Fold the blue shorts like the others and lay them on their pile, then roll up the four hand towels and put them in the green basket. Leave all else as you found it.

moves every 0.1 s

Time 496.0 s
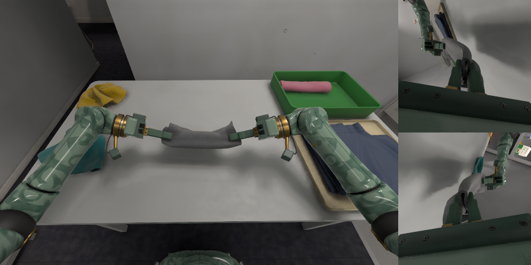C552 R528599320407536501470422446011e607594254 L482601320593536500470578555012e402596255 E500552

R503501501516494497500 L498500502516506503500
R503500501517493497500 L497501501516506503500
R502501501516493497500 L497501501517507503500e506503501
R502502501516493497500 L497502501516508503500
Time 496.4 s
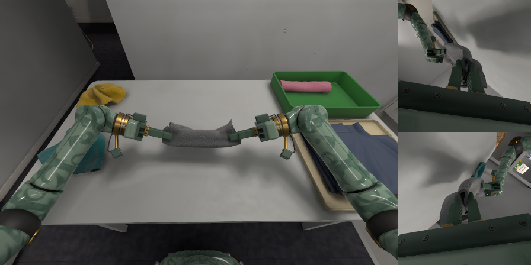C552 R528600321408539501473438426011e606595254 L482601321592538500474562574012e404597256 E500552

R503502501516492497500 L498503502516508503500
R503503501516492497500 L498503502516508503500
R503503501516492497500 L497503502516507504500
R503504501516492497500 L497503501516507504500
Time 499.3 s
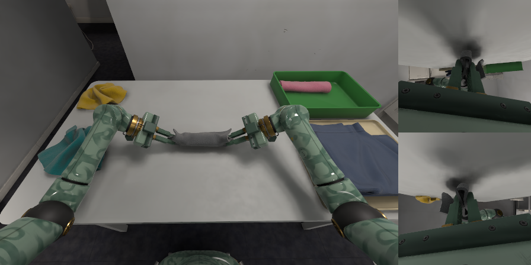C552 R528617329418557500520529406011e592600260 L482619329582557499521471594012e417601261 E500552

R503507510508496497500 L497507511508505504500
R503503506504498498500 L497503506
hold
R503500500
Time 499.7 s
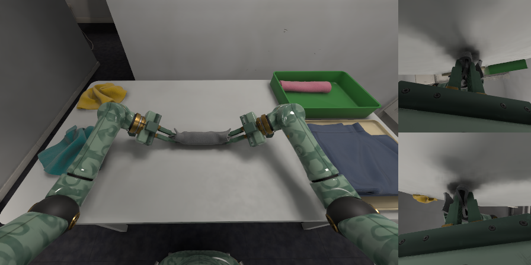C552 R528619332419559501524535409011e590600262 L482620332581558499525466590012e419601263 E500552

hold
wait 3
R504500500500500498510 L495500501501500502510
R506501501500500498519 L493501501501500502518
R510499500 L489499501
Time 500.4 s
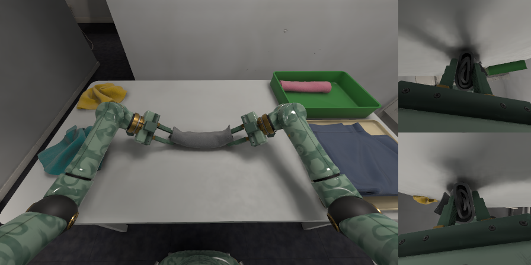C552 R530620332420560501524534409030e591600262 L480621333580559500526465590030e419600263 E500552

R514496499 L486496500
R518493499 L483493499
R519492500e509496499 L481492499500500500503
R519491500 L481491500
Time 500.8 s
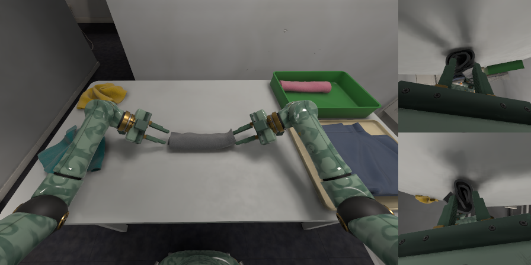C552 R537617332420560501524534409030e595598261 L472618333580560500526465590033e414599263 E500552

R517490499500500500503 L482490500
R514491500 L487490500
R509493500 L491492499e496498501
hold
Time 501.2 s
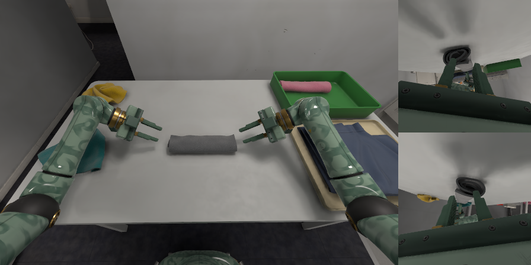C552 R543613332420560501524534409033e599596261 L467614333580560500526465590033e410597263 E500552

R501498499
hold
hold
R500500500
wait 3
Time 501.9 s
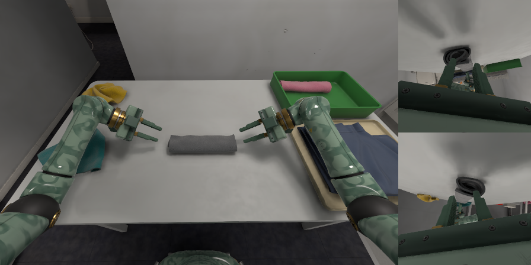C552 R543613332420560501524534409033e599596261 L467615333580560500526465590033e410597263 E500552

R500496499499502497504 L500496499499498503505
R499492499499505494512 L500491499499495506513
R498487498499509491500 L501487498498491509500
R496486497498511489509 L504486496498489511508
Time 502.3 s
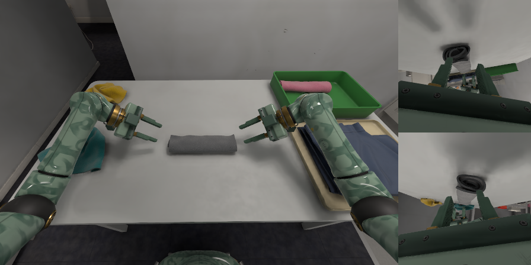C552 R542610332425566506520531407045e602594261 L467612332575566504522469592046e408596263 E500552

R494487497498512488500 L506487496498488512500
R493489497498512488508 L507489496498488512509
R491492497498512488500 L509492497498488512500
R491494497498511488509 L510494496498488513509
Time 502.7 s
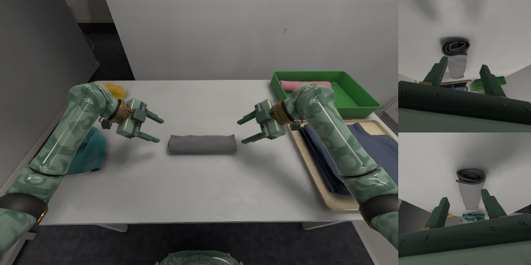C552 R539606330441579516508525404062e604591263 L470607331560579515510475596063e405593264 E500552

R489496497498510487500 L511496495498489513500
R488499496498509486510 L512499495498490513509
R483502494500507485500e486494519 L517502495500493515500
R479505494501505484509e480495521 L522504494501495516510
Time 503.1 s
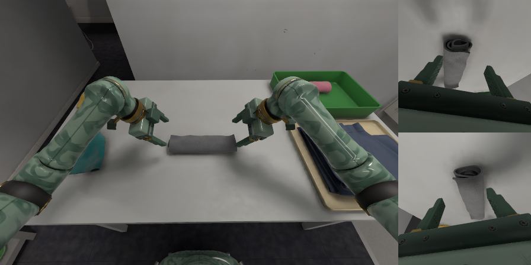C552 R534606329460589521500523403081e601588270 L476607329540589520501477597081e408589271 E500552

R478507495501504483500e477493524 L523507495501496517500
R481510497501504483500e475493523 L520510497501496516500
R486518501501503487500 L513518501500497513500
R491526503500502491500 L507526504500498510500e520508501
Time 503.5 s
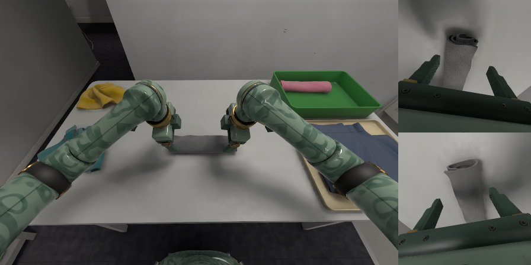C552 R526611328483596524499524403090e591586278 L484612328517596523501477597091e418586279 E500552

R496528503500501494500 L503529504500499506500
R499525503500501496503 L502525503500499503503
R500515501 L501515501
L500505500
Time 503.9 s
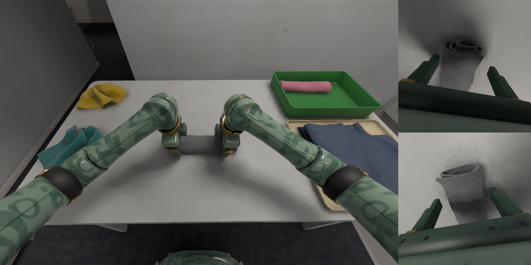C552 R524621329490597523499523403093e587589277 L485622329511597523501477597094e422590277 E500552

hold
R500499500
R500500500
hold
hold
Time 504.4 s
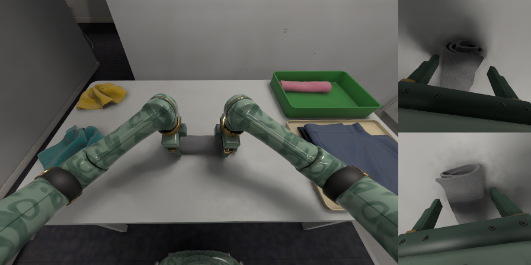C552 R524621330490597524499524403093e587589277 L485623329511597523501477597094e422591277 E500552

hold
R500501500500500500482 L500501499500500500481
R500502500500500500466 L500502500500500500466
R500502499 L500503500
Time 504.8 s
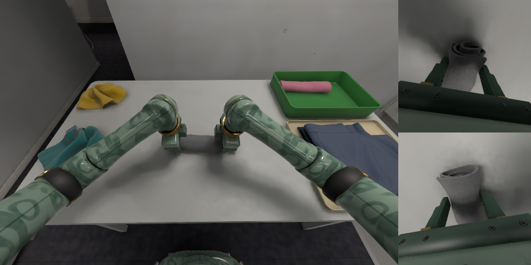C552 R525622330490597524499524403059e587590277 L485623330511597523501477597060e422591277 E500552

R500503499500500500490 L501503499500500500490
R500503499500500500490 L500503499500500500490
R500503500500500500490 L500503500501500500490
R500503500501500500490 L500503500501500501490
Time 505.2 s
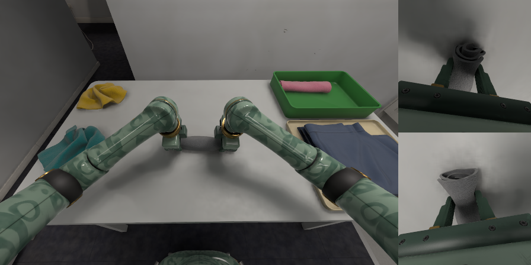C552 R524624330490597524499524403039e587590276 L485625329511597524501476597040e422591276 E500552

R500503500501500500490 L500503499500500500490
R500502499500500500500
L499501500500500500497
R500501500500500500497
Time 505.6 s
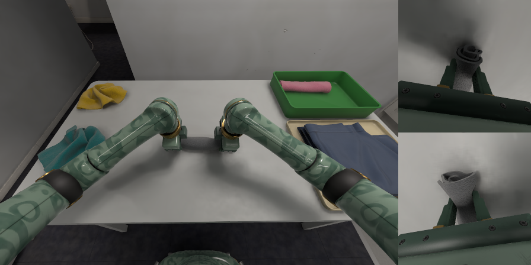C552 R524624330490596524499524403029e587591276 L485625329511597524501476597029e422592276 E500552

R500501500500500500490 L499501500500500501490
R500501500499500500490 L499501500500500500490
R500501500499500500490 L500501500500500500490
hold
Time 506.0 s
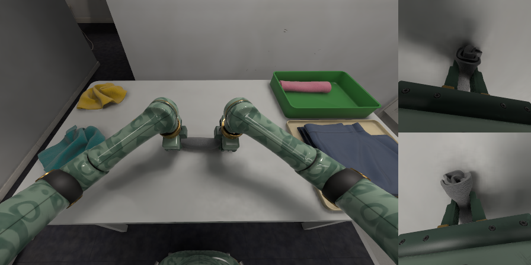C552 R524624330489596524499524403020e587590276 L486625330511596524501476597019e422592276 E500552

R501501499 L499501500
hold
R501502500500500499492
hold
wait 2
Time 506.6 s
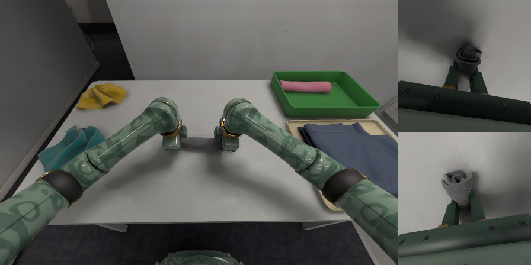C552 R524624330490596524499524403020e587590276 L486625330511596524501476597019e422592276 E500552

R501493500500500499500 L499494501500499501500
R501483502501500498490 L499484503501499502490
R501473505503501497500 L499473507503499503500
R500465508505501496500 L499465510505499504495
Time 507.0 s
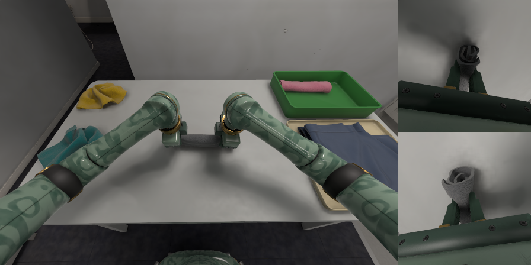C552 R524617330492596526499526404018e587587279 L485619331509596526500474597016e422589279 E500552

R500462511506501496500 L499462513506499504500
R500462515506501496500e494481517 L500463516506499504500
R501464520506501496500 L500464519507499504500
R500466523506501497500 L500465521507499503500e510482515
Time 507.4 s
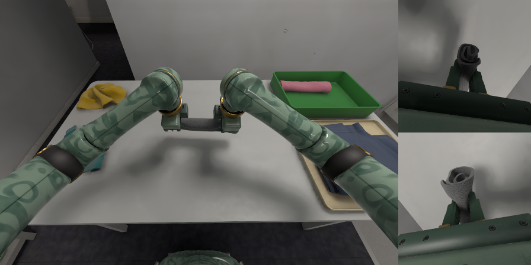C552 R525601337498594535499535406018e585579286 L485603338503594535501465594017e425580287 E500552

R500473520505501497500 L500472519505499502500
R500482514504500498500 L500481514504499502500
R500491507503500499500 L500490507
hold
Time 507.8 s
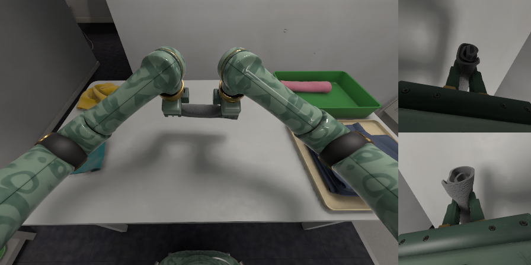C552 R524593343500592540499540408018e582573290 L485594344500592540501460592017e428575291 E500552

R500499500
hold
L500500500
B501495500
B503487499
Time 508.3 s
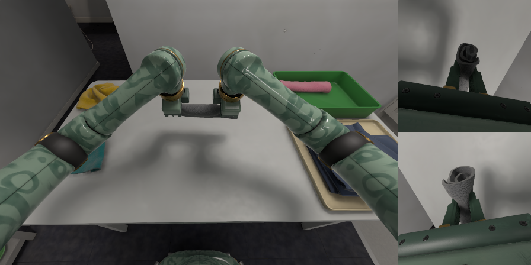C552 R525593344501591540499540409018e583573290 L486595344500592540500460592017e428575291 E500552

B505479498
B506471497
B508462497
B510454496
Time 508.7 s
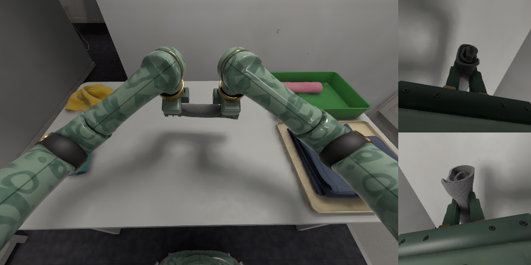C552 R525593344501591540499540409018e583574290 L486595344500592540500460592017e428575291 E500552

B511448495
B513442495
B514438495
B514434494
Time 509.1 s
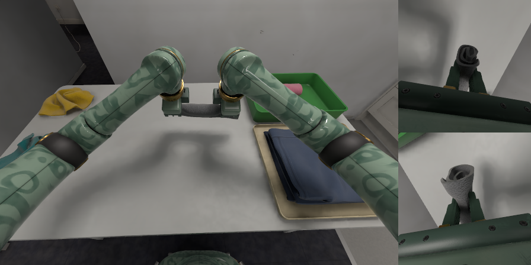C552 R524593344500591540499540409018e583573290 L486595344500592540500460592017e428575291 E500552

B514432494
B515431494
B515431494
B515432494
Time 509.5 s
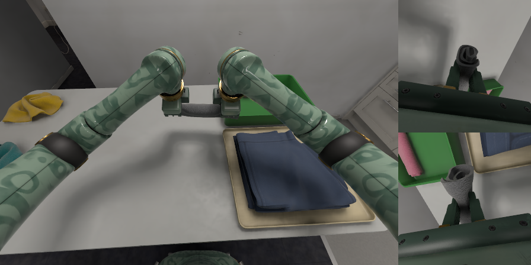C552 R524593344500592540499540409018e582574290 L486595344500592540500460592017e428575291 E500552

B514435494
B513439494
B512444495
B511450496
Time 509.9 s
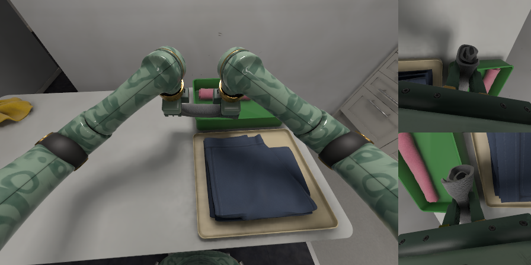C552 R524593344500592540499540409018e582574290 L485595344500592540500460592017e427575291 E500552

B510456496
B508464496
B506473497
B504481499
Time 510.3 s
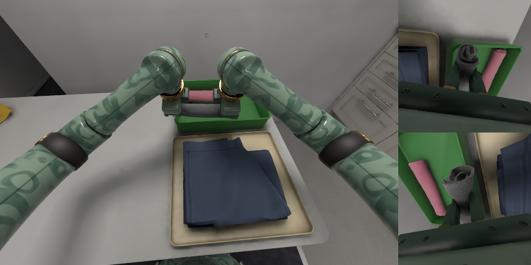C552 R524593343500592540499540408018e582574290 L485595344500592540500460592017e427575291 E500552

R499499499 B502490500
hold
hold
hold
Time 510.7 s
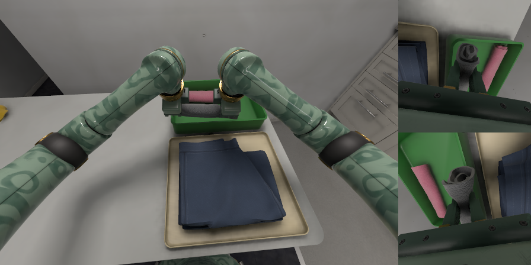C552 R525593344500591540499540409018e583574290 L486595344500592540500460592017e428575291 E500552

hold
hold
hold
E499497
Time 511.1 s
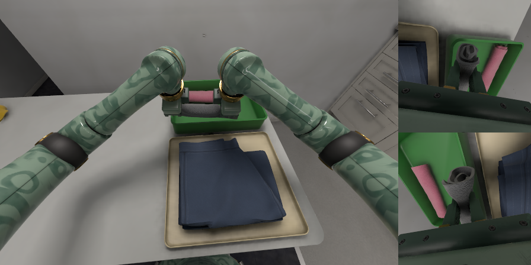C552 R525593344500591540499540409018e582574290 L486595344500592540500460592017e428575291 E500552

E491484
E480466
E474457
E479465
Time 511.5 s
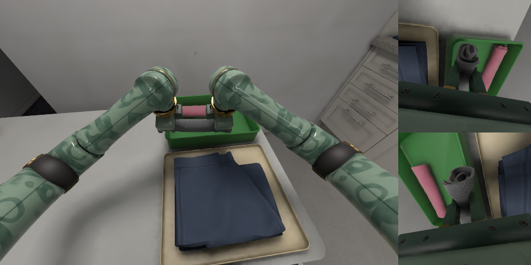C546 R517596343498591540505540409018e578576294 L478597341498592540495460592017e424578285 E496546

hold
hold
hold
hold
hold
